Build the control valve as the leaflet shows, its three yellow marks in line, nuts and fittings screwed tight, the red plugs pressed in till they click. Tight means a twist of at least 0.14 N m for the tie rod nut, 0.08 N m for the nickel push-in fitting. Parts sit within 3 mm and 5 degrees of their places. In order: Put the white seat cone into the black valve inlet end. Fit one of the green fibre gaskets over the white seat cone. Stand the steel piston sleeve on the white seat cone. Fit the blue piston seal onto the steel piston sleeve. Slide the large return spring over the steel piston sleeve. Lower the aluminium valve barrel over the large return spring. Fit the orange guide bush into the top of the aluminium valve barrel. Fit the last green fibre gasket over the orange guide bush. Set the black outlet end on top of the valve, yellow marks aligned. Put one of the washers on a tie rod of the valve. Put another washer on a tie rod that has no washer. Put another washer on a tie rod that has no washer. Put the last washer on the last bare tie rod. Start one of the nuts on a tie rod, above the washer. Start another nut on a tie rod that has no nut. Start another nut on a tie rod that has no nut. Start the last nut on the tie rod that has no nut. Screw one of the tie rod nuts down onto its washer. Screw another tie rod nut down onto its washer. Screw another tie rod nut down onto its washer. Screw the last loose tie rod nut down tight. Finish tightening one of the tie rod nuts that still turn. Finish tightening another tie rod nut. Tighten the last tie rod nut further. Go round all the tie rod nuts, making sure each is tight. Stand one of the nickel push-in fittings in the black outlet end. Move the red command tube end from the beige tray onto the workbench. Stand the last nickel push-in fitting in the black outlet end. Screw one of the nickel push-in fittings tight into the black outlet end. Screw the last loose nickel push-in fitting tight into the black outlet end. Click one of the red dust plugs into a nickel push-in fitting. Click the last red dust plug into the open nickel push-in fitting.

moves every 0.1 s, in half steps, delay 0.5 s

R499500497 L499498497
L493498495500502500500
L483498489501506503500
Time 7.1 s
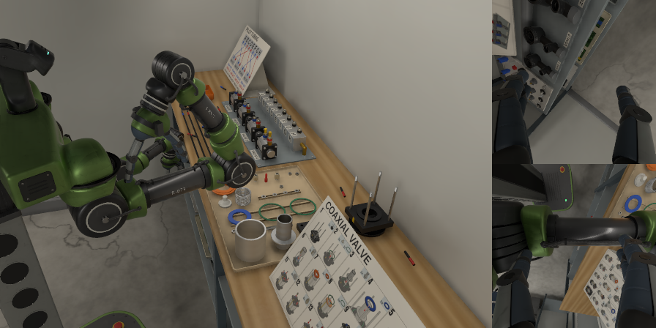C533 R446640455500600500576500565126t500425646i512574647m488574647e491661487 L421786659524588542429545445126t500575645i512426647m488426647e374724572

L499498497500500500500
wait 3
L500498500
hold
R500490500498500504500 L493498495502502501500
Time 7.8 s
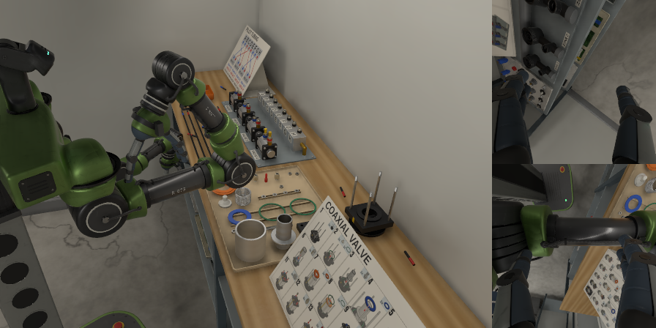C533 R446640455500600500576500565126t500425646i512574647m488574647e491661487 L420787658524588541428545446126t500575645i512426647m488426647e374725571

R503474503494500508500 L483498489501506503500
R505460509489500515500 L463496474502510505500
R504450510488500519500 L441494460505518509500
R504444510484502522500 L422494448506524511500
R504438510483502525500 L411494439508528512500
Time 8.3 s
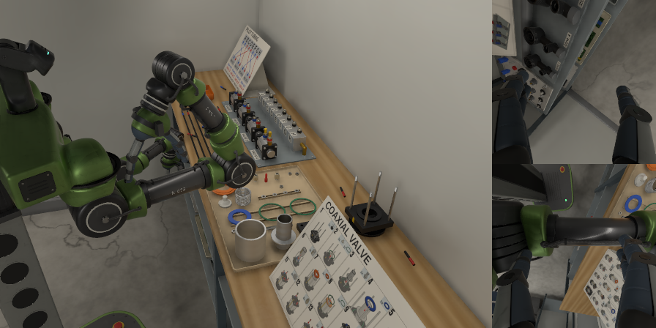C533 R446640455500600500576500565126t500425646i512574647m488574647e491661487 L421786659524588541429545445126t500575645i512426647m488426647e374724572

R504432510479502530500 L406494434509530515500
R504428510475502533500 L404494434509530515500
R502424510472502536500 L412490430507536518500
R499424508471502538500 L427484426505544524500
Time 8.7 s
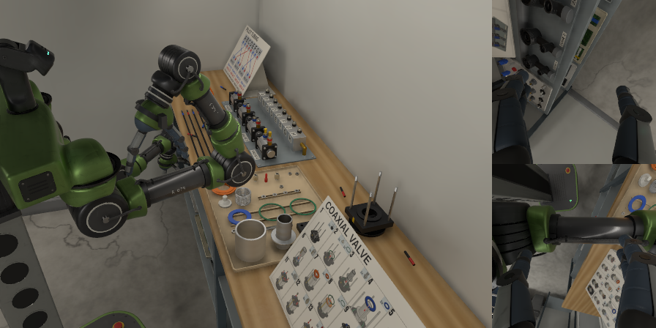C533 R447636456494600496576508565126t500425646i512574647m488574647e490660488 L417786656524588541426544449126t500575645i512426647m488426647e371728568

R497424507471500538500 L446476421502556531500
R496426505468500539500 L465468414499566539500
R498424506468500539500 L479462411497576542500
R501422509467502538500 L487460408495580543500
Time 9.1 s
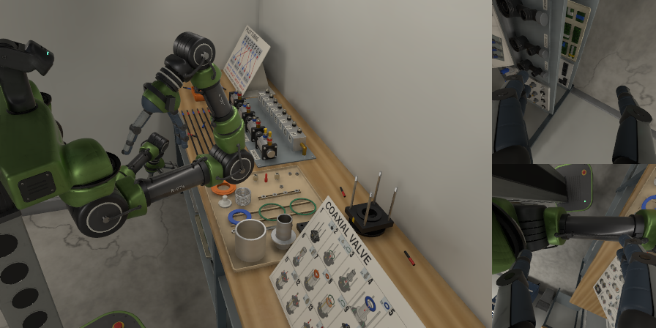C533 R447627457481597487575523563126t500425646i512574647m488574647e489659489 L405785648524588541417541461126t500575645i512426647m488426647e362738556

R505422513467502538500 L489458408494584541500
R509424515469500537500 L489458407490586539500
R511430515471500533500 L490458409489588537500
R511436515474500530500 L491458407488588534500
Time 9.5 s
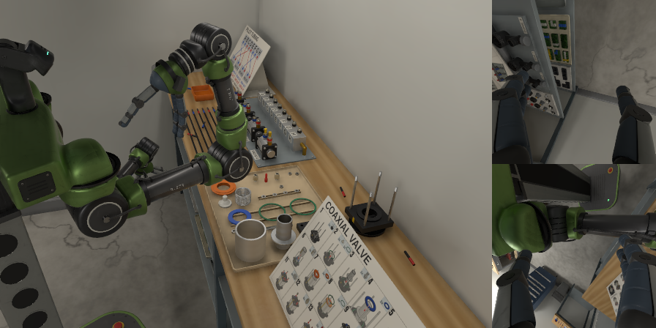C533 R447614459460587471567549556126t500425646i512574647m488574647e488659490 L393782635522590537405528489126t500575645i512426647m488426647e355744543

R511446515478500526500 L491458409486588529500
R510454513483500521500 L489458408485590526500
R507466509487500516500 L491458409484588523500
R505474509489500511500 L490460411483586521500
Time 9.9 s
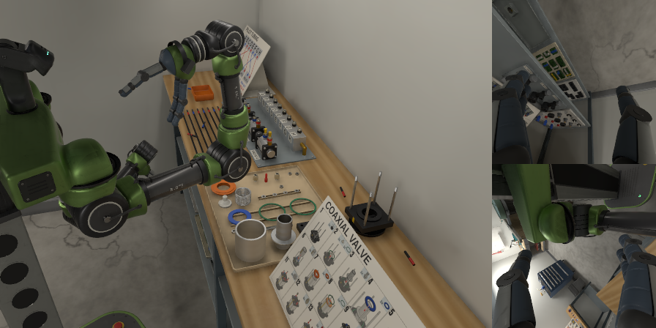C533 R447601460444571457555571545126t500425646i512574647m488574647e487660492 L392776621515595526405507531126t500575645i512426647m488426647e352747534

R502484505492500508500 L492466425482574516500
L494472441486558512500
L497482462491540507500
hold
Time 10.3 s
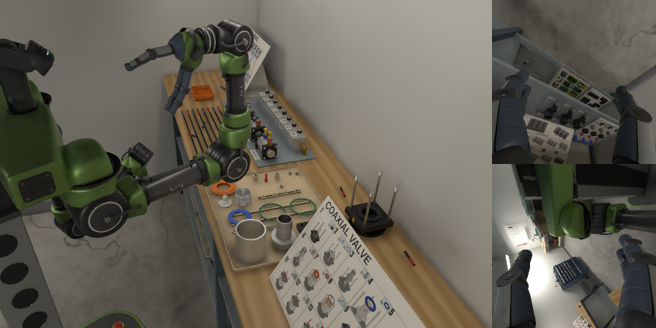C533 R449592463435556449544583535126t500425646i512574647m488574647e487661492 L390770607508599513429497571126t500575645i512426647m488426647e347748525

hold
L497498497
hold
hold
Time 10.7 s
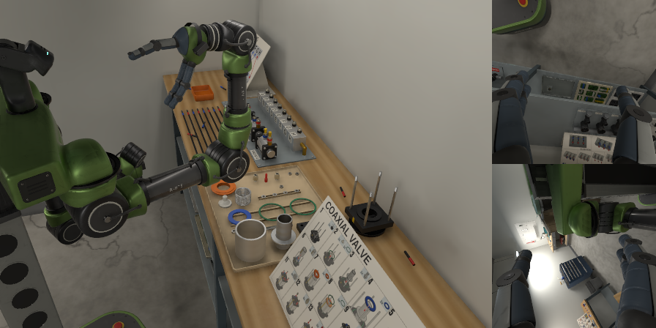C533 R449589464432550446539587531126t500425646i512574647m488574647e486661493 L389765594501600502464498593126t500575645i512426647m488426647e342748520

hold
hold
R497498497
R495498496 L499498497
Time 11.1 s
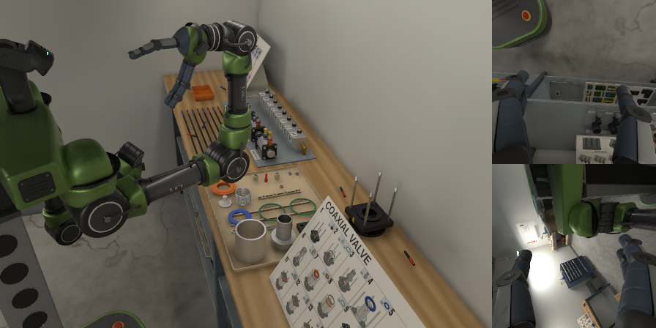C533 R450588464432550446539587531126t500425646i512574647m488574647e486661493 L389764592500600500474500596126t500575645i512426647m488426647e341748519

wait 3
L498498499
R499498497 L498496499
R499492497e500494500 L498492499e503492503
R499484497e500484500 L498484499e503484503
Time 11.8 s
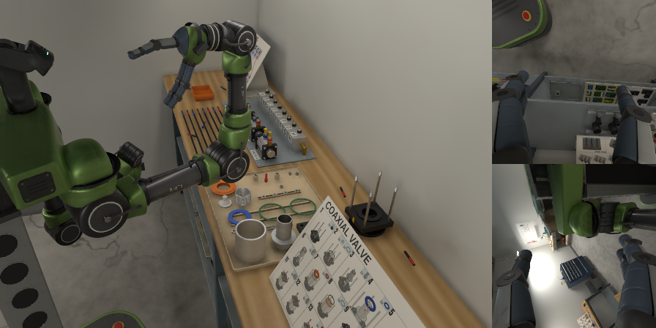C533 R449588464432550446539587531126t500425646i512574647m488574647e486661493 L389763592500600500474500596126t500575645i512426647m488426647e341748519

R497474497e500474500 L498474499e501474503
R497464497e500466500 L498464499e502464501
R496456498e500456500 L498454499e502454501
R496446498e500448500 L498446499e503446503
R498438499e500440500 L498438499e505444504
R499432497e500434500 L499432497e506444507
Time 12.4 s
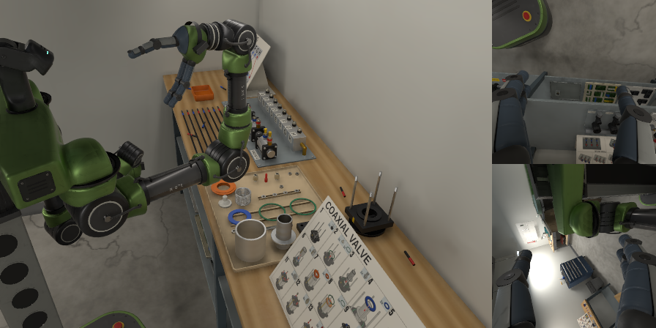C533 R449587464432550446539587531126t500425646i512574647m488574647e486660493 L389762592500600500474500596126t500575645i512426647m488426647e341748519

R499432497e500434500 L499432497e506444507
R497438497e500438500 L499436497e505444504
R496442498e500442500 L498440499e503444503
R496442498e500444500 L500442500e503444503
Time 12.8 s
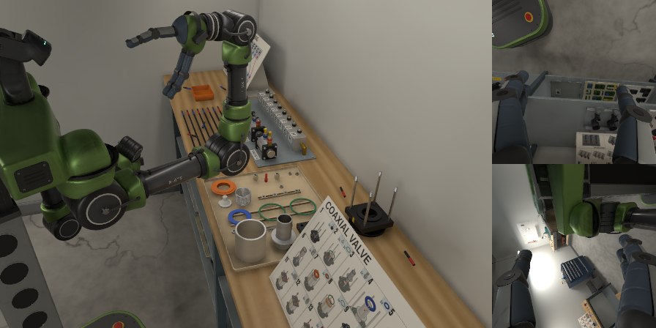C533 R449581464432550446539587531126t500425646i512574647m488574647e486654493 L388756592500600500474500596126t500575645i512426647m488426647e341742519

R498444499e500446500 L500444500e501444503
R499442497e500444500 L498444499e501442503
R499444497e500446500 L498444499e500442500
R497442497e500444500 L499442497e502442501
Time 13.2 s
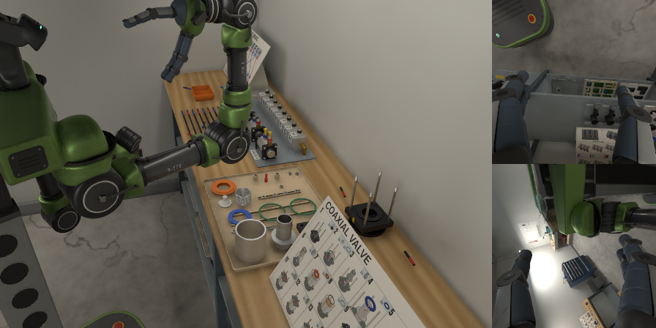C533 R449571464432550446539587531126t500425646i512574647m488574647e486644493 L388746592500600500474500596126t500575645i512426647m488426647e342733520

R496444498e500444500 L499442497e501442503
R496444498e500444500 L499444497e501442503
R498442499e500442500 L498440499e503442503
R499442497e500442500 L498442499e503442503
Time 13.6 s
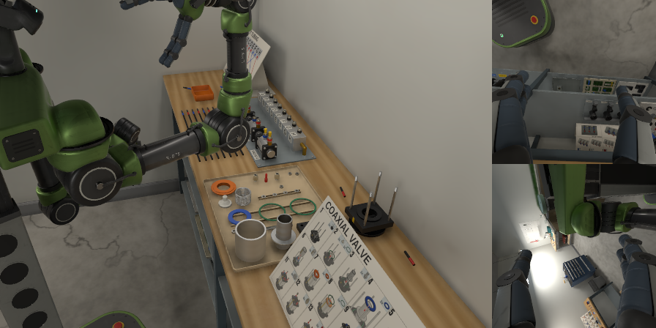C533 R449562464432550446539587531126t500425646i512574647m488574647e486635493 L389737592500600500474500596126t500575645i512426647m488426647e342724520

R499442497e500442500 L498442499e503442503
R497442497e500444500 L498442499e501442503
R497442497e500444500 L498442499e502442501
R496444498e500444500 L498444499e502442501
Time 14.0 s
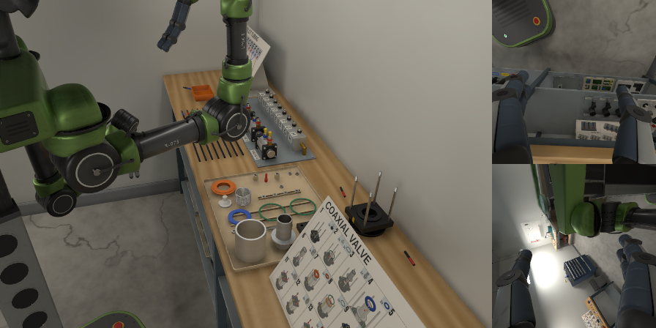C533 R449554464432550446539587531126t500425646i512574647m488574647e486627493 L389729592500600500474500596126t500575645i512426647m488426647e342715520

R496444498e500446500 L499444497e502442501
R496442498e500442500 L499442497e503442503
R497442497e500442500 L499440497e503442503
R499442497e500444500 L498442499e503442503
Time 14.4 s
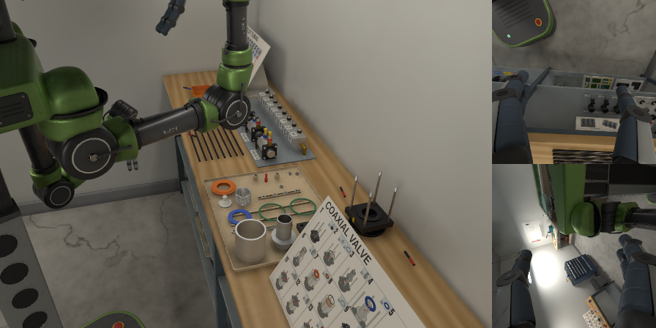C533 R449545464432550446539587531126t500425646i512574647m488574647e486618493 L389720592500600500474500596126t500575645i512426647m488426647e342707520

R499442497e500442500 L498440499e503442503
R499444497e500444500 L498444499e501442503
R496442498e500444500 L498442499e503442503
R496442498e500442500 L498442499e503442503
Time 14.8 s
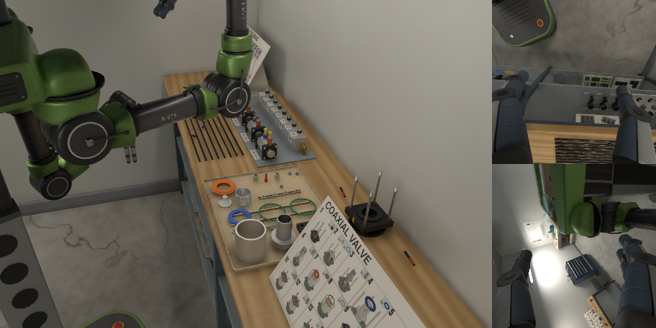C533 R449536464432550446539587531126t500425646i512574647m488574647e486609493 L389711592500600500474500596126t500575645i512426647m488426647e342698520

R496442498e500442500 L498442499e503442503
R497442497e500444500 L499442497e503442503
R497442497e500442500 L499442497e503442503
R497442497e500442500 L499442497e503442503
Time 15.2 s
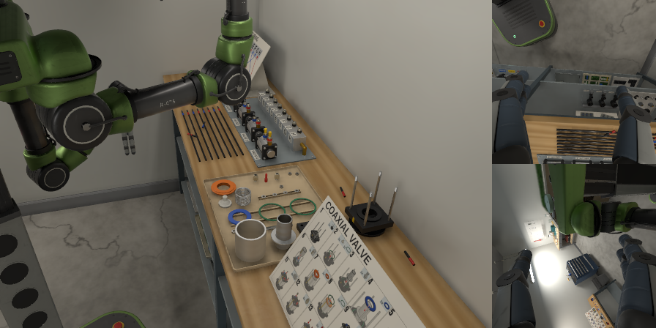C533 R449527464432550446539587531126t500425646i512574647m488574647e486600493 L389702592500600500474500596126t500575645i512426647m488426647e342689520

R499442497e500444500 L498442499e503442503
R498444499e500444500 L498442499e501442503
R498444499e500444500 L498442499e501442503
R496444498e500444500 L498444499e502442501
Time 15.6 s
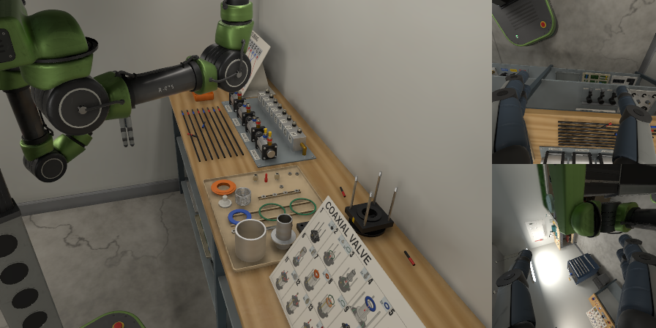C533 R449519464432550446539587531126t500425646i512574647m488574647e486591493 L389694592500600500474500596126t500575645i512426647m488426647e342680520

R497446497e500448500 L499448497e500442500
R497452497e500454500 L499454497e499442497
R497462497e500462500 L499462497e498452499
R497472497 L498472499e500464500
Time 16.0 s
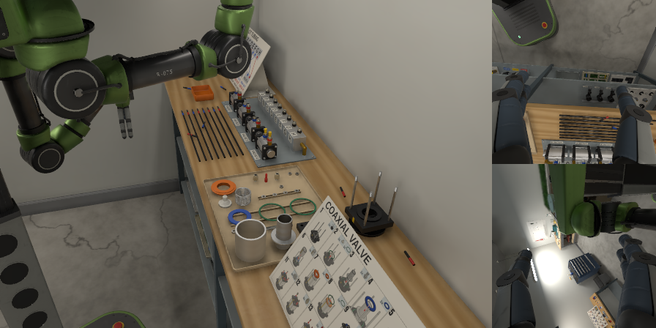C533 R449510464432550446539587531126t500425646i512574647m488574647e486583493 L389685592500600500474500596126t500575645i512426647m488426647e342672520

L498482499e502480501
hold
R498494499
hold
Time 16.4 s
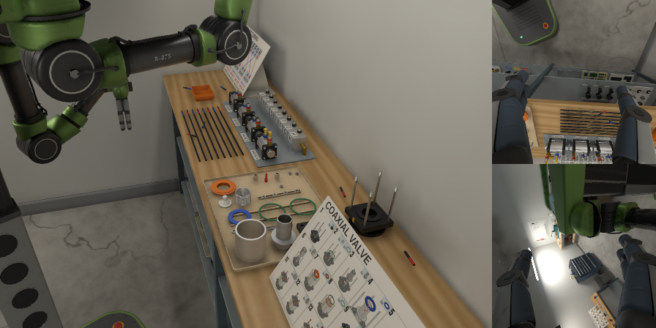C533 R449502464432550446539587531126t500425646i512574647m488574647e486574493 L389677592500600500474500596126t500575645i512426647m488426647e341663519

hold
hold
hold
R502498501495500507500
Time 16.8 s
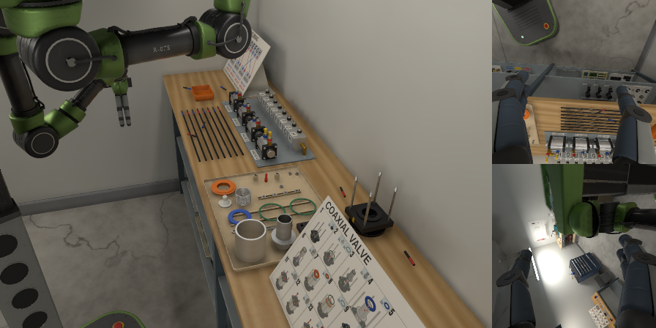C533 R449498464432550446539587531126t500425646i512574647m488574647e486571493 L389673592500600500474500596126t500575645i512426647m488426647e341658519

R510500508489500515500
R526502522476498531500
R541506537464498545500
R562510554450498562500
R578518568442498571500
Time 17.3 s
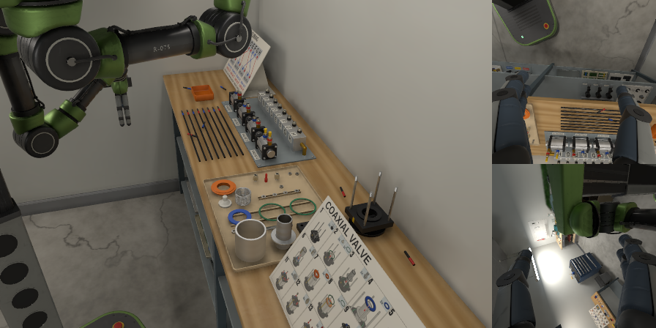C533 R449498464432550446539587531126t500425646i512574647m488574647e486571493 L389673592500600500474500596126t500575645i512426647m488426647e341658519

R592528580436498579500
R600540588434498581500
R606556594433498582500
R610570599433496582500
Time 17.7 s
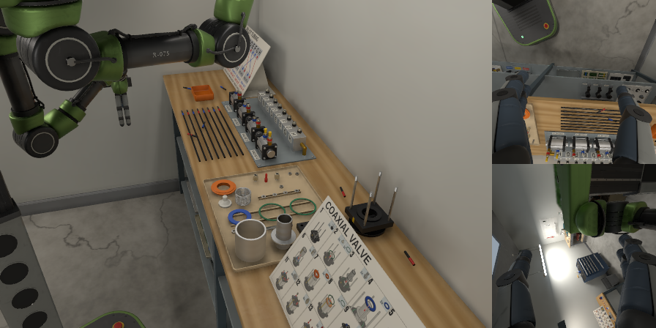C533 R452498466427535442527594522126t500425646i512574647m488574647e485579493 L389673592500600500474500596126t500575645i512426647m488426647e341658519

R613584604433498582500
R612592606434498581500
R612596606434500579500
R610598605435500577500
